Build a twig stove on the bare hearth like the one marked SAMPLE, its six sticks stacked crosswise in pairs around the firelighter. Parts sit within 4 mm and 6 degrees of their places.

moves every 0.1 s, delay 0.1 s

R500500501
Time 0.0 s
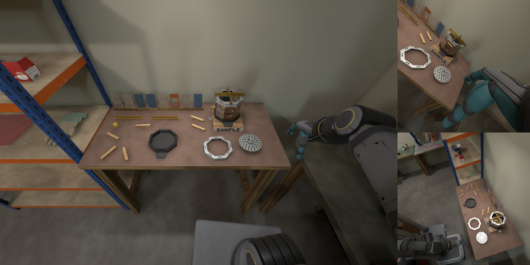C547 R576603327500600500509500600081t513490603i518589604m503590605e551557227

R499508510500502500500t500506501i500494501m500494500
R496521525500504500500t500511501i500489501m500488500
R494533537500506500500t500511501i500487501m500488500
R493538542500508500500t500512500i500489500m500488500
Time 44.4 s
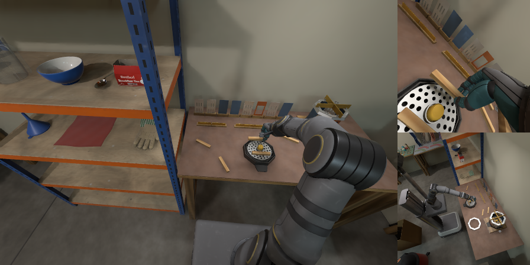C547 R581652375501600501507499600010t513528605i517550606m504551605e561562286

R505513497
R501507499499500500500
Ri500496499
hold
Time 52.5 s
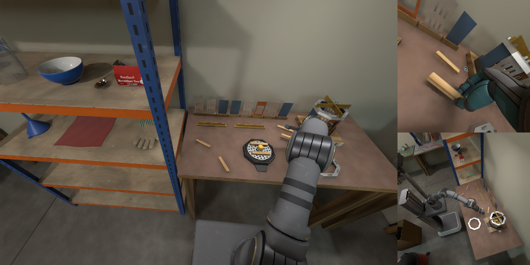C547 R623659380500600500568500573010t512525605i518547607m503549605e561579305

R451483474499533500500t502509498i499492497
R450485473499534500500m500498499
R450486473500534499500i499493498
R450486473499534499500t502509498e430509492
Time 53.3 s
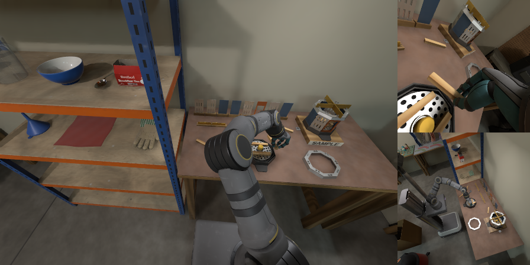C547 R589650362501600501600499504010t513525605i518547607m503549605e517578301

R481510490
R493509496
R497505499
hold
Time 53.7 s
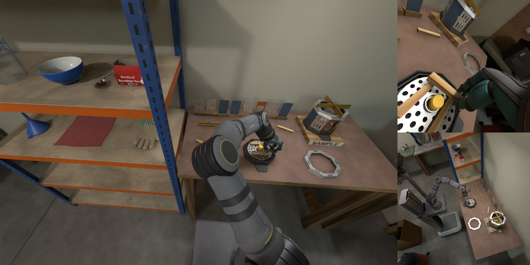C547 R582652358501600500600499492010t513525605i518547607m503549605e510580299

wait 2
R501500500
R502502500500502500500
R502504501500505500500
R502505501500506500500
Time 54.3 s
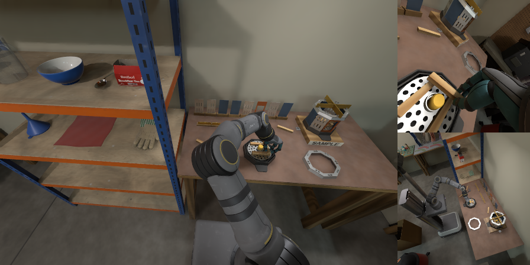C547 R583653358500600500600500491010t513525605i518547607m503549605e510581300

R501506501500505500500
R501506500500503500500
R501506500
hold
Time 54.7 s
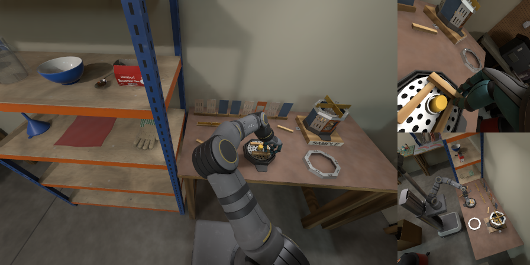C547 R583655359501600500599499485010t513525605i518547607m503549605e510583301

hold
hold
Rt501504499i500496499m500499500
Rt500501500i500500501m500500501
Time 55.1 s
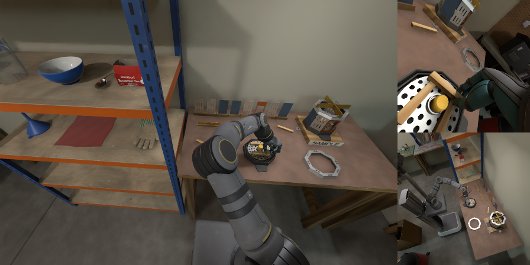C547 R583656359501600500599499485010t513525605i518547607m503549605e510584302

Rt500499500i500501500m500501500
Rt500499500i500502500m500502500
Rt500498500i500506501m500503500
Rt500498500i500505500m500504500
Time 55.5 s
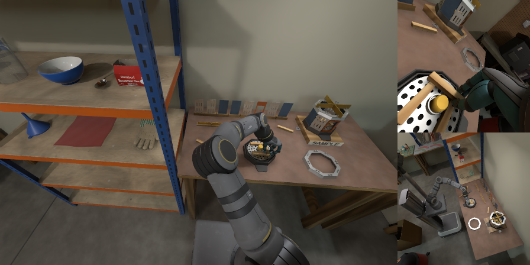C547 R583656359501600500599499485013t512522605i518547607m503550605e510584302

Rt501493499i500515498m500508499
Rt501490499i500517499m500512500
Rt500494499i500511498
Rt500498500i500506499m500505500
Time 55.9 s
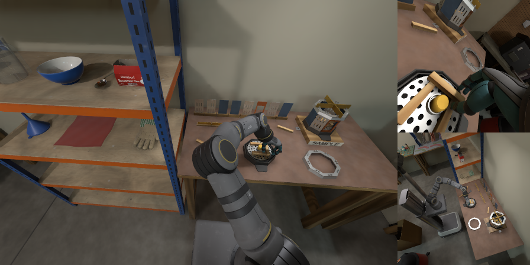C547 R583656359501600500599499485035t513514604i518562606m503562605e510584302

Rt500501500
hold
R501499500
R501498500
R501494500
R500489500
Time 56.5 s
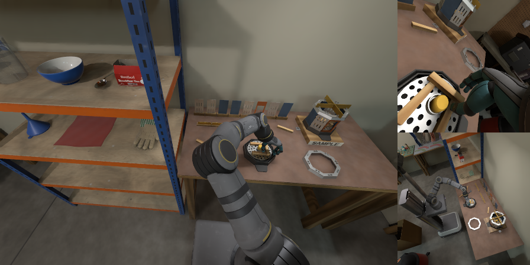C547 R583656359501600500599499485036t513515604i518564605m503563605e510583302

R497484499500499500500
R491481497500497500500
R479484493500492500500
R465492488500488501500
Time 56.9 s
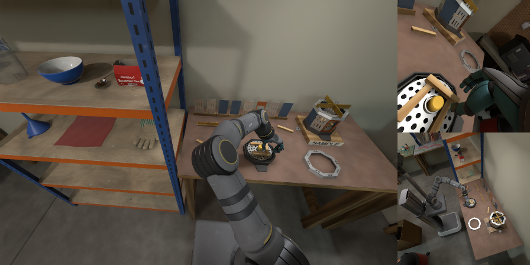C547 R581651358501600500599499486035t513515604i518564605m503563605e510581299

R454501484500484501500
R449507483499482500500
R449510483499482500500
R449511483499482500500
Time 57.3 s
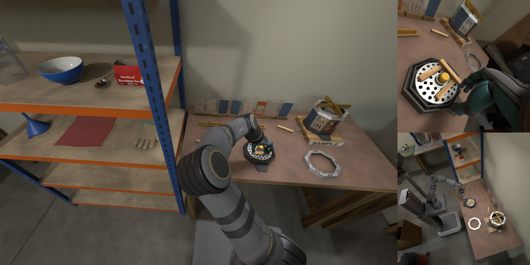C547 R566649353500600500600500505035t513515604i518564605m503563605e502575286

R449511482500482501500
R449511482500482501500
R451511483499484501500
R456509486499488500500
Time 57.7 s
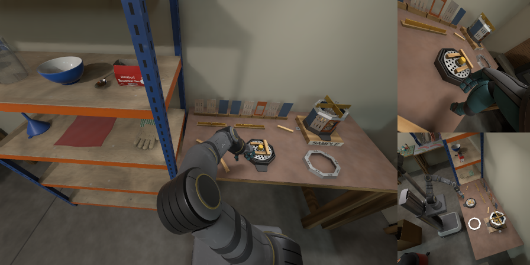C547 R544654346500600500595500531035t513515604i518564605m503563605e496572268

R468507490499492500500
R483504494
hold
hold
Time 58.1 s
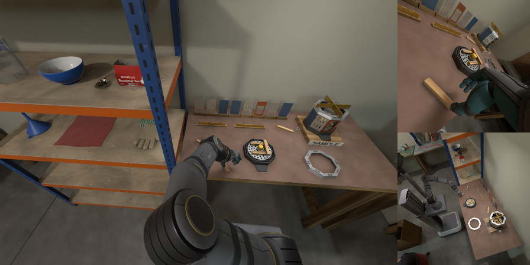C547 R534656342501600500592500540035t513515604i518564605m503563605e494572263

hold
hold
hold
R502499501
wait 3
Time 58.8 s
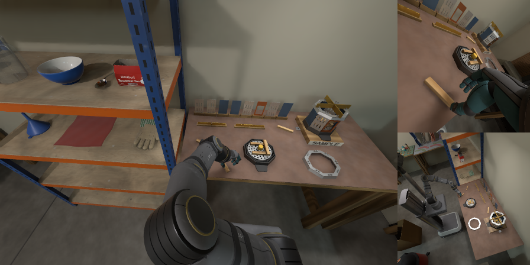C547 R534656342500600499592500540035t513515604i518564605m503563605e494572263

R501511501501501500500t500503500i500497500m500497500
R501522501501502500500t500505500i500494500m500495500
R501527501t500505500
R501523500t500505500i500494500m500495500
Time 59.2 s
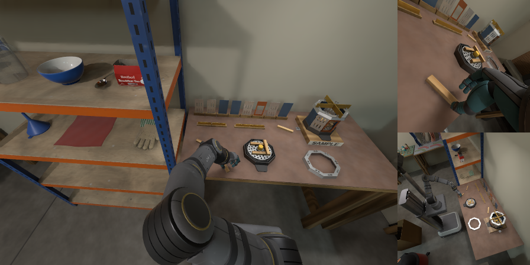C547 R534661343500600500592500538029t513518604i518560606m503559605e493574264

R501513500t500504500i500494500m500495500
R501505500t500504500i500494500m500495500
Rt500504500i500494500m500495500
Rt500504500i500494500m500495500
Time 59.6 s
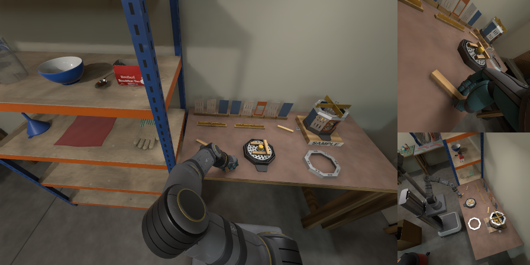C547 R534666342500600500592500538018t513523605i518553606m503554605e491577267

R501500500t500504500i500494500m500495500
Rt500505500i500493500m500495500
Rt499500500i500499499m500497500
Rt500507498i499495498m500499499
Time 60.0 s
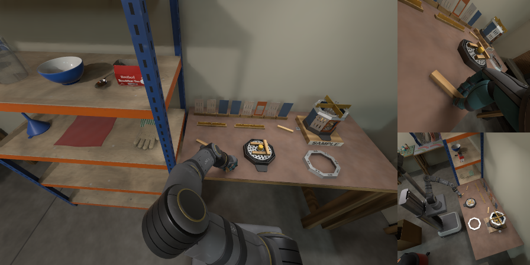C547 R534666342500600500592500538011t513525605i518548607m503549606e491577267

Rt501513496i499492496m500498498
Rt502517494i499489496m501496498
hold
Ri499488496m500495498
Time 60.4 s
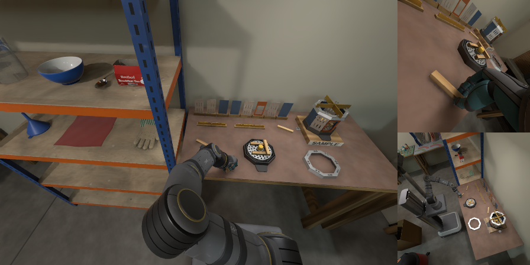C547 R534666342500600500592500538009t513527604i518548606m504549605e491577267

Ri499488495
R501498501500501500500t501513496i499489496
R503490502500502500500t501512497i499490496m500496498
R507481504500503500500t501510497i499492497m501497499
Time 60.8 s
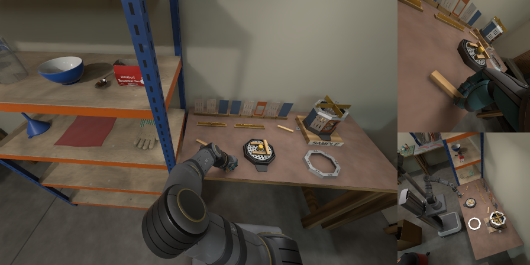C547 R534666342500600500593500537009t513526604i518548606m503549605e491577267

R519475509500508501500t501509498i499493498
R531475515500513500500m500498499
R542477521500517500500t501508498i500494498m500498499
R547481523500518500500
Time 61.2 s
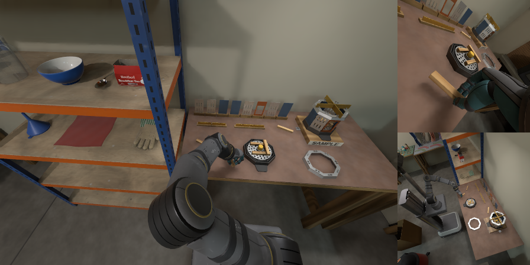C547 R543656347500600500597500524010t513526605i517548606m503549605e494575272

R549483524500519500500
R549485523500519500500t501507498
R546488522500517500500e516513540
R542493520500514500500
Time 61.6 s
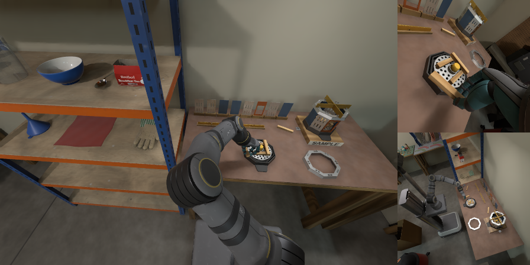C547 R559651355500600500600500502010t513525605i518548606m503549605e499577284

R529502515500509500500
R517508509i500495498
R507508503
hold
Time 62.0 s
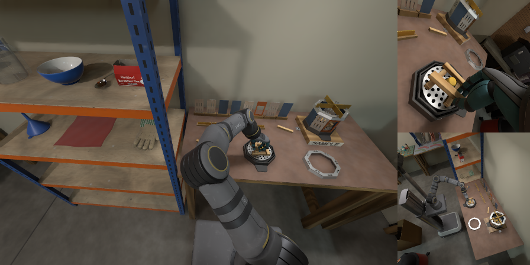C547 R569652360500600500600500491010t513525605i518548606m503549605e504581295

hold
R501500500
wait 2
R501502500500501500500
R501503500500502500500
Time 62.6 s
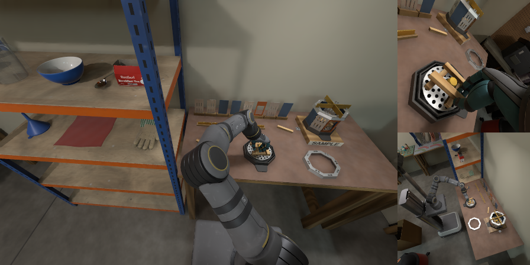C547 R569653360500600500600500492010t513525605i519548606m503549605e504582295

R502504500500502500500
R502504500500502500500
R502505500500502500500
R501505500500502500500
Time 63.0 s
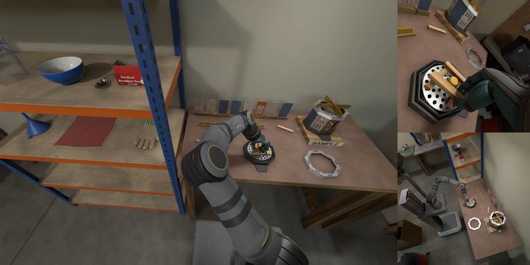C547 R569654360500600500599500489010t513525605i519548606m503549605e504583296

R501505500
R501505500
hold
hold
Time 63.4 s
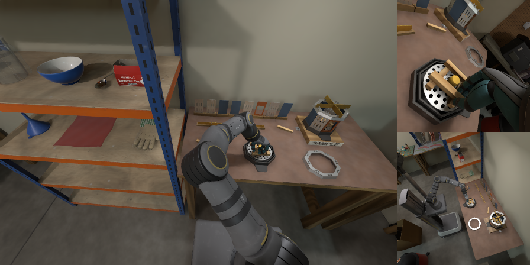C547 R570656360500600500599500488010t513525605i519547606m503549605e504584297

hold
Rt501504499i499498499m500499499
Rt499500500i500499500m500499500
Rt500499500i500501500m500501500
Rt500498500i500502500m500502500
Rt500498500i500503500m500503500
Rt500497500i500503500m500503500
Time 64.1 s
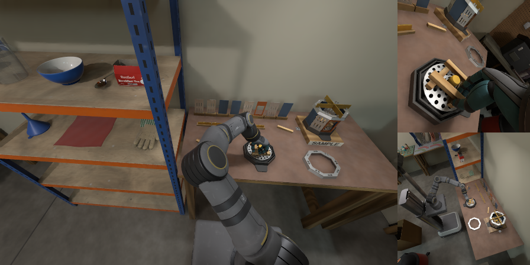C547 R570656360500600500599500488014t513523605i518549606m503550605e504584297

Rt500493500i500511500m500509500
Rt500491500i500513500m500511500
Rt500495499
Rm500505500
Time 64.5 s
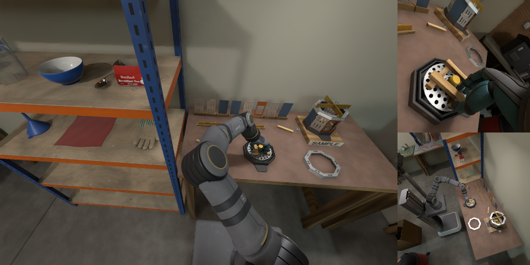C547 R570656360500600500599500488034t512515605i518562606m503561605e504584297

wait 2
R501499500
R501498500
R501494500
R500487500
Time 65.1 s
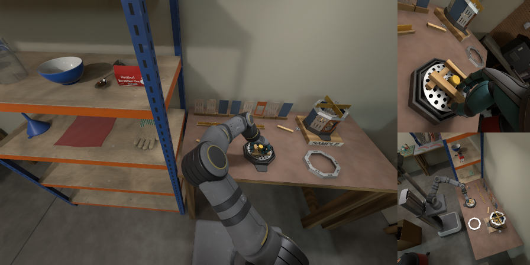C547 R570656360500600500599500488035t512516604i518564606m503563605e504584297

R495482501500497500500
R486479504500491500500
R472484508500483500500
R458493513500474500500i499500499
